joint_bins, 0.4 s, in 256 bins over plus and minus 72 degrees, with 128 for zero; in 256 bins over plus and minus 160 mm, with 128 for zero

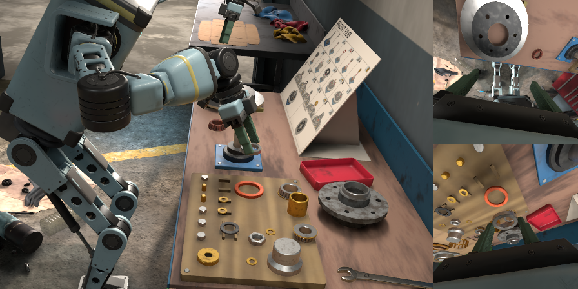R joints 108 78 -76 128 -116 83 68, 479 -388 119, 45 -15 -88, 31 95 0, 51. L joints 137 57 -93 110 -57 92 -123, 420 227 209, -23 -27 -94, 5 -96 26, 110. Torso joints 380. Base. Camera 346 -1474 654, 4 89 -45, 100 -1 7

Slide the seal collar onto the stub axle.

139 102 132 134 135 152 152 96 128 128 128 128 128 128 128 255 128 128 128 128
